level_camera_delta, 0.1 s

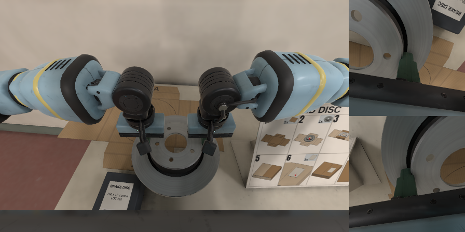R 95 384 207, 5 100 -1, -100 5 1, 0. L -87 383 208, -5 100 -1, -100 -5 -1, 0. Base. Head 0 50. Camera 537, 0 77 64, 100 0 0

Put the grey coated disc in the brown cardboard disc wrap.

R485486499502499506500 L516486499501500494501 B503502500
